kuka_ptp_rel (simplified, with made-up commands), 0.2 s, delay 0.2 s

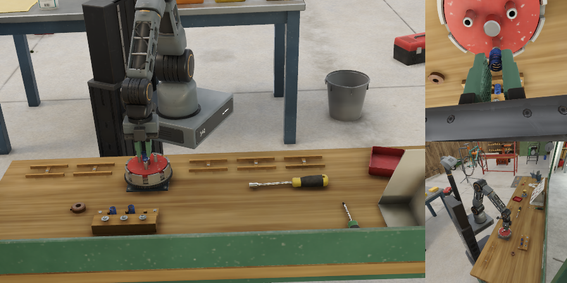R joints 74 14 123 0 42 -12, 159 -353 921, 0 -1 -100, 89 46 0, 16. Torso joints 474. Base. Camera 1025 -1490 1740, -43 76 -49, 88 47 -4

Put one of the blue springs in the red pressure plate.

PTP_REL {A1 0.01, A2 0.71, A3 0.14, A4 0.00, A5 -0.85, A6 0.00}
GRIP(0.2)
